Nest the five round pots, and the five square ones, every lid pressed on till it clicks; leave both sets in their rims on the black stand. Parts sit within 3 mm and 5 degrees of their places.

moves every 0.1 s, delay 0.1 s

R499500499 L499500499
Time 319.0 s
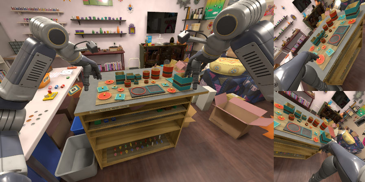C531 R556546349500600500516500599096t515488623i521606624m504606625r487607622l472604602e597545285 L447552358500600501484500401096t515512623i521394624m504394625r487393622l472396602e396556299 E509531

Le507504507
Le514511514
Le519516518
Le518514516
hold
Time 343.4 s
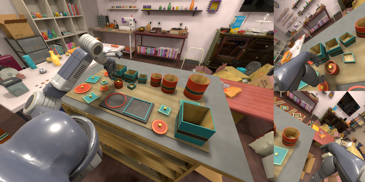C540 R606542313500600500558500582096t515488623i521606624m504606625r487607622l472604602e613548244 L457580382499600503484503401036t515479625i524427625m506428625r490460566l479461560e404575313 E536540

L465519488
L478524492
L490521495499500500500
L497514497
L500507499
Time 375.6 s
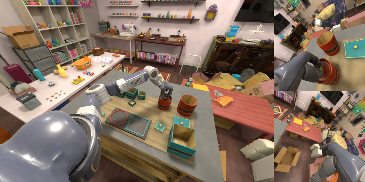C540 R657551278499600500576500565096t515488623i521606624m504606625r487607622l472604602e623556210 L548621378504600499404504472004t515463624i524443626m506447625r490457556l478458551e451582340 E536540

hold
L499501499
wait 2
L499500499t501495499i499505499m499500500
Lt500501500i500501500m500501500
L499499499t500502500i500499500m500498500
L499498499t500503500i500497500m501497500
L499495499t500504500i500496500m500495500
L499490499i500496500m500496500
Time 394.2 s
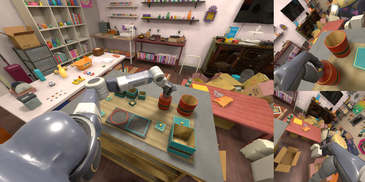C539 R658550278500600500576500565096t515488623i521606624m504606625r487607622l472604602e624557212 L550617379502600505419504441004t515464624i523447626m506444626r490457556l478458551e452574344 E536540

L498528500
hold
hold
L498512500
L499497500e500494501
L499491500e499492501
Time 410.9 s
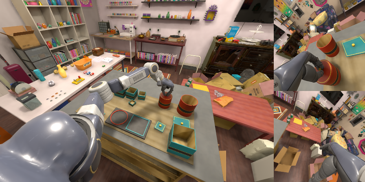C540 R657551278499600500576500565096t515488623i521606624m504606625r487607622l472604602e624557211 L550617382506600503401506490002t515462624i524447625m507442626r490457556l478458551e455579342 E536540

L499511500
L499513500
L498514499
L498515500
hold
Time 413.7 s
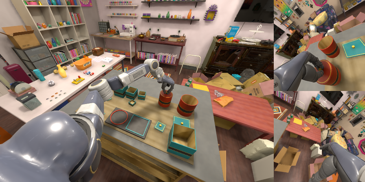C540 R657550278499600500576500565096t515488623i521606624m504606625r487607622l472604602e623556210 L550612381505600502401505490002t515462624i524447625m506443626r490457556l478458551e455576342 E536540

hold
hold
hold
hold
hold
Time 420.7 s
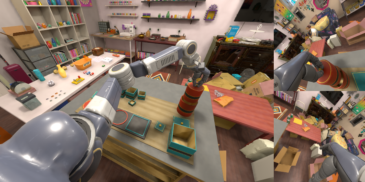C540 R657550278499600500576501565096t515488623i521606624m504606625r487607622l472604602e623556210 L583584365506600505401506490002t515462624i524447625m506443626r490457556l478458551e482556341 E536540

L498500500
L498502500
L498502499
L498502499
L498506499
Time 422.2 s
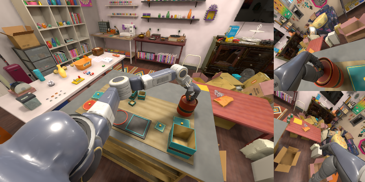C540 R657551278499600500576501565096t515488623i521606624m504606625r487607622l472604602e623557210 L583615365506600505401507490002t515462624i524447625m506443627r490457556l478458551e479573341 E536540

L498503499
hold
hold
hold
Lt500493498i499503499m500505498
Lt500501500i500501500m500501500
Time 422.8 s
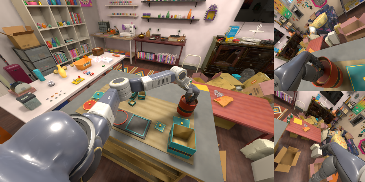C540 R657551278499600500576501565096t515488623i521606624m504606625r487607622l472604602e623557210 L583615365506600505401507490003t515462624i524446626m506442627r490457556l478458551e479573341 E536540

L498499500t500502500i500498500m500499500
L498498500t500503500i500497500m500497500
L499495500t500504500i500496500m500496500
L499490500t500505500i500493500m500496499r500501502l500501501
L499483499t500503500i500493499m501498498r500500504l501503503e503490501
L499480498i499494499r500501503l500501504e503488501
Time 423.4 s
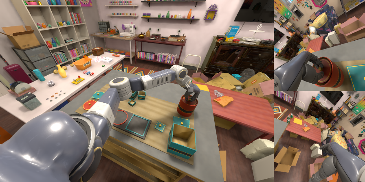C540 R657551278499600500576501565096t515488623i521606624m504606625r487607622l472604602e623556210 L583612365506600505401507490015t515468624i524439625m506436626r490458558l478460552e479571341 E536540

L498487499i499497500m501501499r500502506l500501503e502493500
L498496499i499501501m500501500r500502505l500500502
Lr500500504l500499503
L499500500i500502500m500501500r500500502l500500503
L500500500500500501500r500500502l501501504
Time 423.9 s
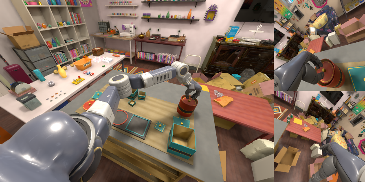C540 R657551278499600500576501565096t515488623i521606624m504606625r487607622l472604602e623557210 L583609365506600505401506490015t515468624i523438626m506438625r490459564l478460558e479570341 E536540

L502504501497500504500m500501500
L504509502495500506500l501500501
L503512501
L500511500
L498508500500500500500
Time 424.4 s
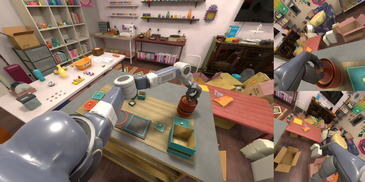C540 R657551278499600500576501565096t515488623i521606624m504606625r487607622l472604602e623557210 L584614366500600500400500490015t515468624i524438625m506439625r490459566l479461559e485570340 E536540

L497505500
L498503499
hold
hold
L499499500
hold
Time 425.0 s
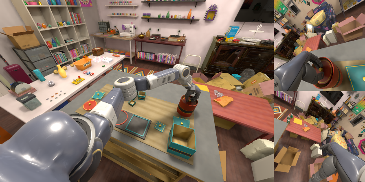C540 R657551278499600500576501565096t515488623i521606624m504606625r487607622l472604602e623557210 L584616366500600500400500490015t515468624i524438625m506439625r490459566l479461559e485571340 E536540

Lt500497500i500504500m500504500
Lt500496500i500505500m500505500
L498500499i500505500m500505500
Lt500497501i500506500m500501500
Lt500501501i500506500
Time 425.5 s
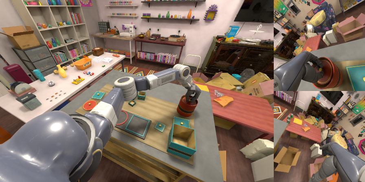C540 R657551278499600500576501565096t515488623i521606624m504606625r487607622l472604602e623557210 L584616366500600500400500490008t515465624i524443626m506442626r490459566l479461559e485571340 E536540

Lt500498499i500502499m500503499
Lt501492497i499503498m500506498r500500498l500500499
L498499500t501489496r500500497l500500497
L498497500
L499496500t501490497i499505499m499506498r500500497
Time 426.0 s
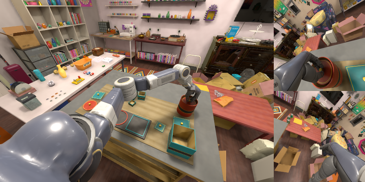C540 R657551278499600500576501565096t515488623i521606624m504606625r487607622l472604602e623557210 L584615366500600500400500490005t515464624i524444625m507443626r490459563l479461557e485571339 E536540

L499496499i499505498r500500497l501499498
Ll501499498
Lr500500497l501499498
Ll500500498
hold
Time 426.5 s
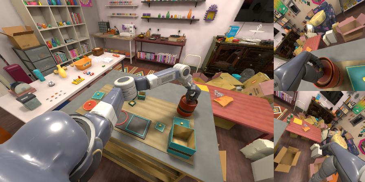C540 R657551278499600500576501565096t515488623i521606624m504606625r487607622l472604602e623557210 L584615366500600500400500490005t515464624i524445625m506444626r490459559l479460554e485571340 E536540

Lr500499497l500500498
hold
hold
Lr499499499l500499499
hold
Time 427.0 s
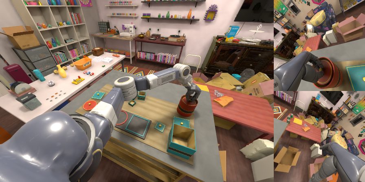C540 R657551278499600500576501565096t515488623i521606624m504606625r487607622l472604602e623557210 L584615366500600500400500490005t515464624i524445625m506444626r490458557l479459552e485571340 E536540

hold
hold
hold
hold
hold
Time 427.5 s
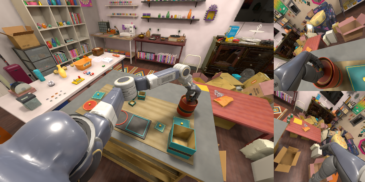C540 R657551278499600500576501565096t515488623i521606624m504606625r487607622l472604602e623557210 L584615366500600500400500490005t515464624i524445625m506444626r490458556l478459551e485571340 E536540

hold
L498490499
L498479499
L498465499501500499500e500482501
L498455498502500499500e501475501
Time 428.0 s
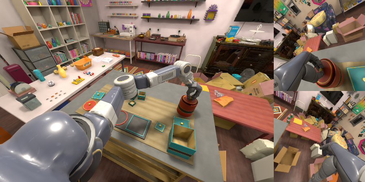C540 R657551277499600500576501565096t515488623i521606624m504606625r487607622l472604602e623557210 L584606366500600501400500490005t515464624i524445625m506444626r490458556l478459551e485566340 E536540

L497449499502500499500t500488496i498505498m500506497r500499499e502474499
L498450499501500499500t501486495i498506498m500507496e505476497
L498462499501500499500e504482497
L498475498e505486498
L498488499
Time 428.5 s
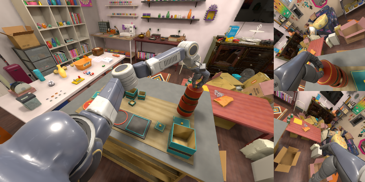C540 R657551278499600500576501565096t515488623i521606624m504606625r487607622l472604602e623556210 L584584366502600503401502490005t515464624i523444625m506444625r490457556l478459551e486555340 E536540

hold
hold
hold
hold
hold
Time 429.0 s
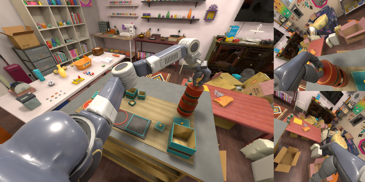C540 R657551278499600500576501565096t515488623i521606624m504606625r487607622l472604602e623556210 L584584366502600503401502490005t515464624i523444625m506444625r490457556l478459551e486554339 E536540

hold
hold
L497500499500500499500
L497501499
L497502499500500499500
L498502499500500498500
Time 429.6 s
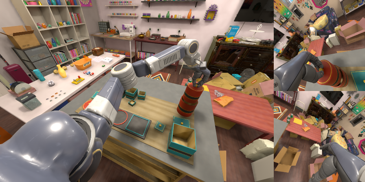C540 R657551278499600500576501565096t515488623i521606624m504606625r487607622l472604602e623556210 L583585365503600503401503490005t515464624i523444625m506444625r490457556l478459551e485555340 E536540

L498506499
L498512499
L498523500
L499532500
L498537500
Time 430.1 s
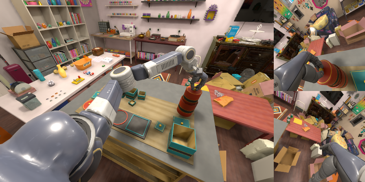C540 R657551278499600500576501565096t515488623i521606624m504606625r487607622l472604602e623556210 L584595366504600503401504490005t515464624i523444625m506444625r490457556l478459551e483562341 E536540

L498537499e497519500
L498536499e499517500
L499534499e501516499
L499524499
L498511499
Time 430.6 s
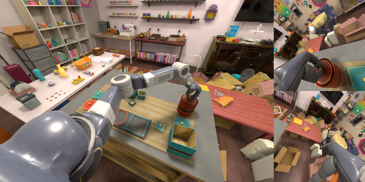C540 R657550278499600500576501565096t515488623i521606624m504606625r487607622l472604602e623556210 L584613365504600503401504490005t515464624i523444625m506444625r490457556l478459551e481570341 E536540

L498506499
L498503499t500487496
hold
hold
L499500500t500490497i499505499m500506498
L499499500t500497499i500502499m500502499
